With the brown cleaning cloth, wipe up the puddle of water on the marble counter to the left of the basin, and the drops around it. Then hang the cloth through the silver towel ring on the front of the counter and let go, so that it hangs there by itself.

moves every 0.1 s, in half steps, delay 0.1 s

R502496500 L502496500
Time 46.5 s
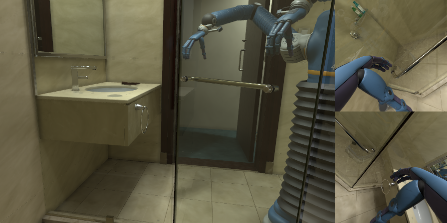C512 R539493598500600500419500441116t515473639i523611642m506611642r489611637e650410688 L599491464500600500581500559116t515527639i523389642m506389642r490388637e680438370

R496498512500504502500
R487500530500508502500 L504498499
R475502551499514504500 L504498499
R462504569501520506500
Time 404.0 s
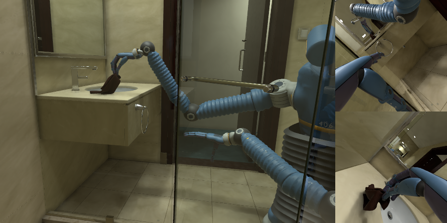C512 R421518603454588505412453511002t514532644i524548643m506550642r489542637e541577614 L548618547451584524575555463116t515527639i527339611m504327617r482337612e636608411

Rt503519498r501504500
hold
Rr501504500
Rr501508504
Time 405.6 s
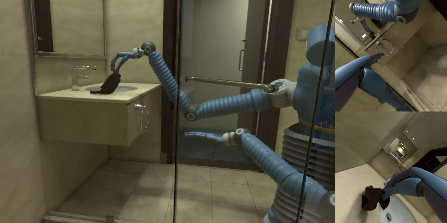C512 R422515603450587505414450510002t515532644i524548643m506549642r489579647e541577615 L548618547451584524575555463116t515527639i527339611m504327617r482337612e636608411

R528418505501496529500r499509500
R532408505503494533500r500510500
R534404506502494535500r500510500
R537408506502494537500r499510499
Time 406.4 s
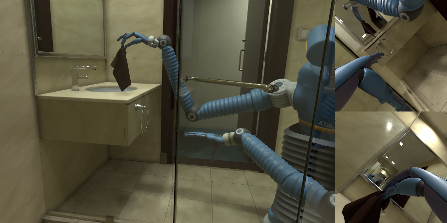C512 R436479606414550502450414501001t515533644i524549643m506550642r486605646e544581620 L548618547451584524575555463116t515527639i527339611m504327617r482337612e636608411

R587452523499492528500r499509498
R599468529500492524500r500509497
R604482532500494522500r500509497
R607494530498494522500r500509497
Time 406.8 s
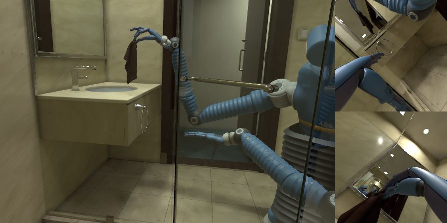C512 R456471612406533498467406499001t515533644i524549643m506549642r486617643e550590624 L548618547451584524575555463116t515527639i527339611m504327617r482337612e636608411

R605500530499494520500r499509497e532570491
R604512532499494520500r499509496
R600526531498494522500r499509496
R590548529499494520500r499509496
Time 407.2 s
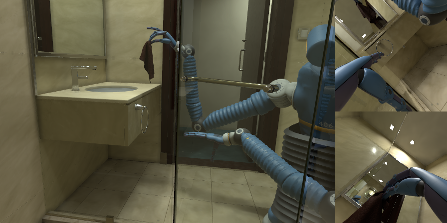C512 R475472617402519494481402499001t515533644i524549643m506549642r485628639e555600623 L548618547451584524575555463116t515527639i527339611m504327617r482337612e636608411

R577568525499496516500r499509495
R558586520500498510500r499509495
R538596512499498506500r499508495e577602462
R521602508r499508494e580596461
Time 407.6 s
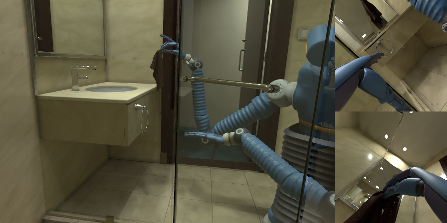C512 R490488622401509491491400498001t515533644i524549643m506549642r484640633e568620619 L548618547451584524575555463116t515527639i527339611m504327617r482337612e636608411

R509606506500498502500r499508494e587590466
R503608505r499508494e594584471
R501606504500498502500r500508494e599576478
R502604502r500507494
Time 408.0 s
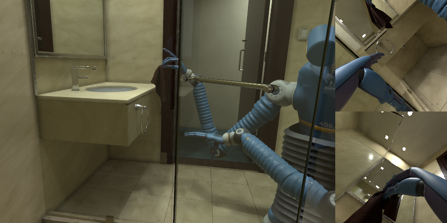C512 R491513623401507490494400499001t515533644i524549643m506549642r483651625e591643611 L548618547451584524575555463116t515527639i527339611m504327617r482337612e636608411

R502606502r500506495
R504604503500498502500r499504495e611554502
R504604503r499503497e617544515
R502604502500498502500r500503497e624530535
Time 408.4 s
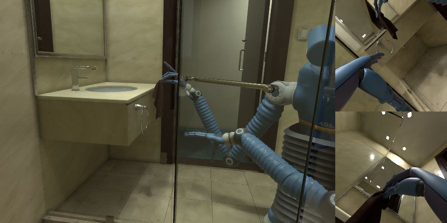C512 R492534624401506489495400499001t515533644i524549643m506549642r482657619e608652610 L548618547451584524575555463116t515527639i527339611m504327617r482337612e636608411

R502600500499498504500r500505495e628514560
R502590500r500503497e616500570
R502582500r500503497e592498554
R502578500500498500500e555514489
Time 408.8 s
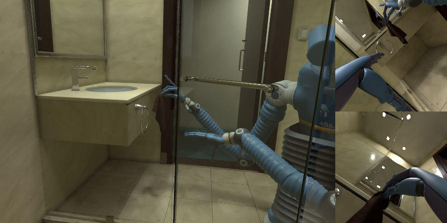C512 R492555624401504488496400499001t515533644i524549643m506549642r482661615e633656620 L548618547451584524575555463116t515527639i527339611m504327617r482337612e636608411

R502588500498496500500r499503497e520540404
R503594496496492499500e502548365
R503600494494488499500r499503497e501540370
R501602494492486501500e504526393
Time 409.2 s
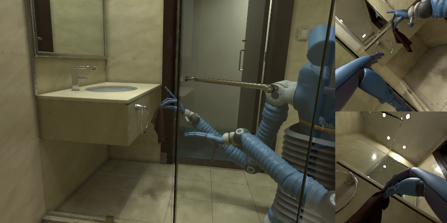C512 R492576624401504484496400501001t515533644i524549643m506549642r481664612e641662606 L548618547451584524575555463116t515527639i527339611m504327617r482337612e636608411

R501602494492488499500
R501602492494488499500r500502497
R501602494494488497500
R499602492492486497500e506506454
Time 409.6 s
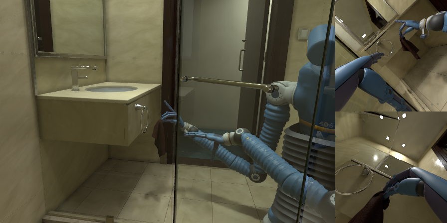C512 R492599622403503475495400506001t515533644i524549643m506549642r481664611e642666586 L548618547451584524575555464116t515527639i527339611m504327617r482337612e636608411

R494600485492486497500e504504464
R488592474490484496500e499502471
R480574460487482494500e496500489
R472554451486478489500
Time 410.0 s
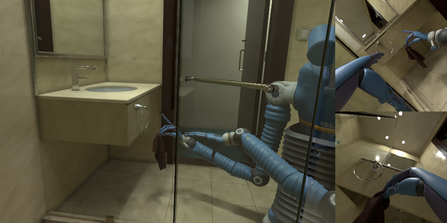C512 R490620617407504464491401512001t515533644i524549643m506549642r481664611e642667577 L548618547451584524575555463116t515527639i527339611m504327617r482337612e636608411

R463536441482474485500
R458524436480474485500
R458516434482476485500
R460508437484478487500
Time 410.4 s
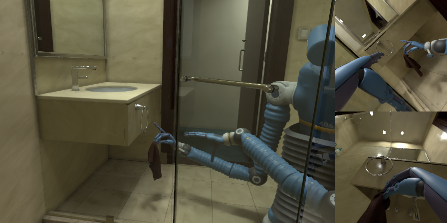C512 R482629603415506447479405523001t514533644i524549643m506549642r481664611e640667579 L548618547451584524575555463116t515527639i527339611m504327617r482337612e636608411

R466506446488482490500e477496516
R473504455489486490500
R481502468493490493500
R487496480494492497500
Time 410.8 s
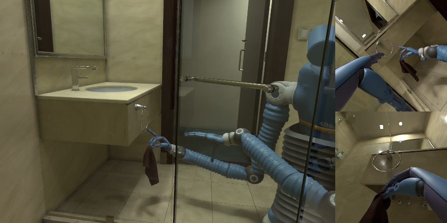C512 R476631592423507436468409528001t514533644i524549643m506549642r481664611e636666582 L548618547451584524575555463116t515527639i527339611m504327617r482337612e636608411

R495496491
hold
hold
hold
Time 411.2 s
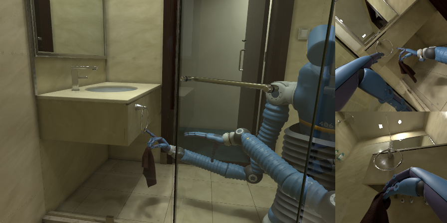C512 R475631590425507434467410529001t514533644i524549643m506549642r481664611e634666582 L548618547451584524575555463116t515527639i527339611m504327617r482337612e636608411

hold
hold
R500496500
hold
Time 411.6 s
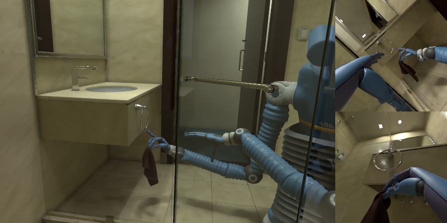C512 R475631590425507434467410529001t514533644i524549643m506549642r481664611e634666582 L548618547451584524575555463116t515527639i527339611m504327617r482337612e636608411

hold
hold
hold
hold
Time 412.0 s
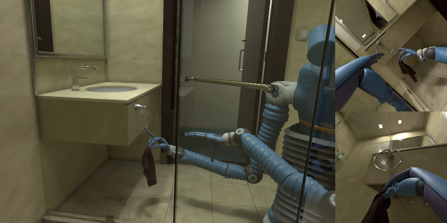C512 R474631590425507434467410529001t514533644i524549643m506549642r481664611e634666582 L548618547451584524575555463116t515527639i527339611m504327617r482337612e636608411

hold
hold
hold
hold
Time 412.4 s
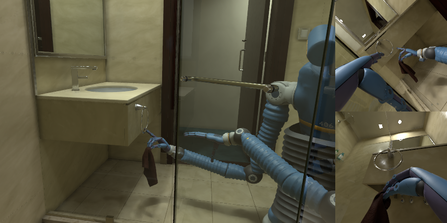C512 R474631590425507434467410529001t514533644i524549643m506549642r481664611e634666582 L548618547451584524575555463116t515527639i527339611m504327617r482337612e636608411

hold
hold
hold
hold
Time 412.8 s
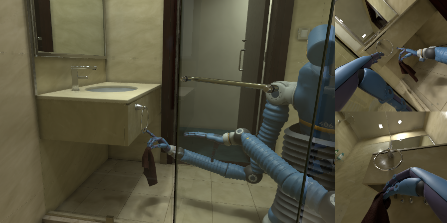C512 R474631590425507434467410529001t514533644i524549643m506549642r481664611e634666582 L548618547451584524575555463116t515527639i527339611m504327617r482337612e636608411

hold
hold
hold
hold
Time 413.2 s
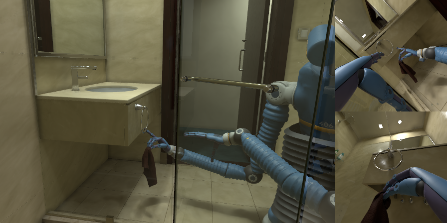C512 R474631590425507434467410529001t514533644i524549643m506549642r481664611e634666582 L548618547451584524575555463116t515527639i527339611m504327617r482337612e636608411

hold
hold
hold
hold
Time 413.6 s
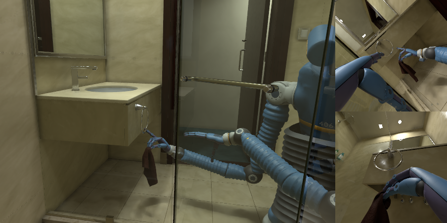C512 R474631590425507434467410529001t514533644i524549643m506549642r481664611e634666582 L548618547451584524575555463116t515527639i527339611m504327617r482337612e636608411

hold
hold
hold
hold
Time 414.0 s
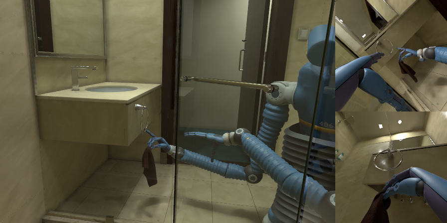C512 R474631590425507434467410529001t514533644i524549643m506549642r481665611e634666582 L548618547451584524575555463116t515527639i527339611m504327617r482337612e636608411

hold
hold
hold
hold
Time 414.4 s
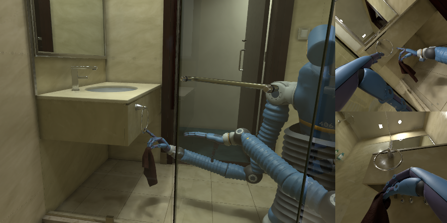C512 R474631590425507434467410529001t514533644i524549643m506549642r481665611e634666582 L548618547451584524575555463116t515527639i527339611m504327617r482337612e636608411

hold
hold
hold
hold
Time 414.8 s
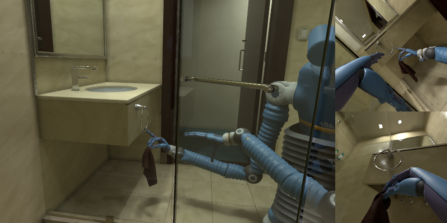C512 R474631590425507434467410529001t514533644i524549643m506549642r481665611e634666582 L548618547451584524575555463116t515527639i527339611m504327617r482337612e636608411

hold
hold
hold
hold
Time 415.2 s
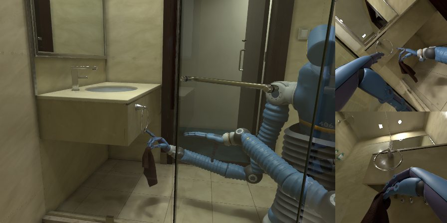C512 R474631590425507434467410529001t514533644i524549643m506549642r481665610e634666582 L548618547451584524575555463116t515527639i527339611m504327617r482337612e636608411

hold
hold
hold
R499498496508506501500
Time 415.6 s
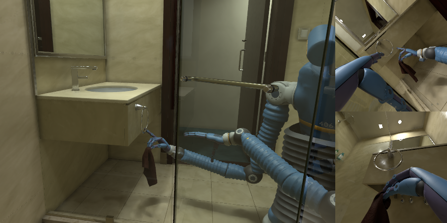C512 R474631590425507434467410529001t514533644i524549643m506549642r481665610e634666582 L548618547451584524575555463116t515527639i527339611m504327617r482337612e636608411

R493502491516512503500 L500494500500500502500
R488506488522516504500
R482510487526520504500
R480512487528520505500
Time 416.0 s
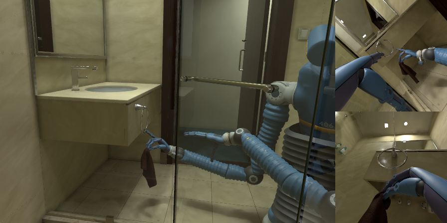C512 R472634588419513443471407520001t514533644i524549643m506549642r481665610e634666580 L548618547450583524575555463116t515527639i527339611m504327617r482337612e636608411

R480512485528520505500
R480510487528522505500
R480508485528522505500
R480500485528520505500
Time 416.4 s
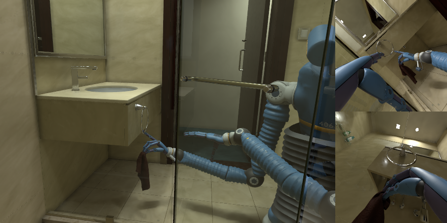C512 R466638586410521462476403503001t515533644i524549643m506549642r481665610e632666570 L548618547450583524575555463116t515527639i527339611m504327617r482337612e635608412

R482488485524520504500
R492462487514514500500e501500496
R504440487507510497500e511502522 L500496502
R532444491e532506526 L488496508
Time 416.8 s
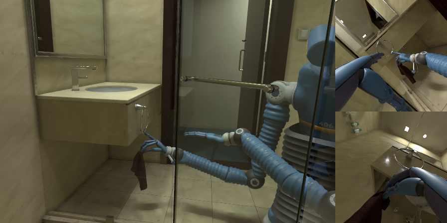C512 R464634584406524474477403494001t515533644i524549643m506549642r481665610e631666567 L548618547450583524575555463116t515527639i527339611m504327617r482337612e635608412

R560464492e553508513 L473498516500502500500
R572474494e564510507 L456500523
R570470493e561508508 L444498529
R568464495e559504514 L438496534500502500500
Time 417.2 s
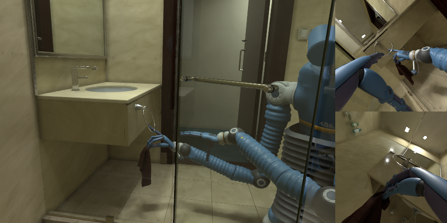C512 R475626582406525476476403493001t515533644i524549643m506549642r481665610e641668572 L541619551451583525575555463116t515527639i527339611m504327617r482337612e632607415

R565460497e557502522 L434496534
R557460499e553498545 L432492533
R549466500e548496565 L432492531
R537470498e535496548 L430488529500500500500
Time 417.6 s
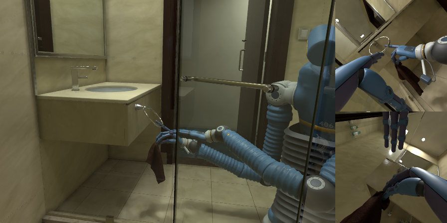C512 R488619582406525476476403493001t515533644i524549643m506549642r481665610e654668579 L526618558451584525575555462116t515527639i527339611m504327617r482337612e625602425

R529476499e519500505 L431486527
R514484498 L440482522
R506492499r501503497 L450482518
L461482514
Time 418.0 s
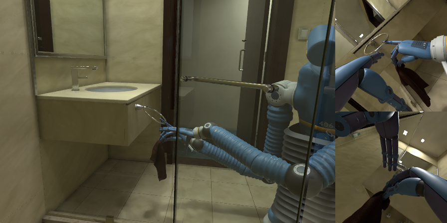C512 R493616581406525475476403493001t515533644i524549643m506549642r481665610e660667585 L512616564452584525575554462116t515527639i527339611m504327617r482337612e618596434

R504496503r501502497 L472484510
R509506518r500501498 L485488506
R516520539r499499501
R522526562500500502500r498497504
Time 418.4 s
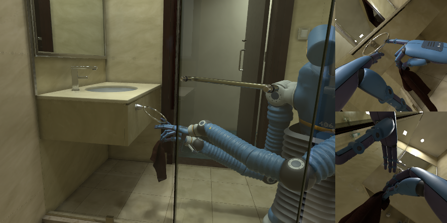C512 R495619586406525475476403493001t515533644i524549643m506549642r482666608e662668583 L506614566452584525575554462116t515527639i527339611m504327617r482337612e615593439

R523522583r498493508
R514500596500500502500r500495506 L502496500
R503470602499500504500r501499501
R496444597499500504500 Li499500499
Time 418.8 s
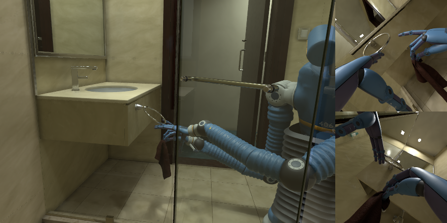C512 R498621602406523475477403494001t515533644i524549643m506549642r481660615e662668585 L506614566452584525575554462116t515527639i527339611m504327617r482337612e615593439

R494428586499500504500e471486578
R493410564499502506500e471482578
R493396541499502508500e470482572 Li500498498
R493386519499502508500 Li500500501
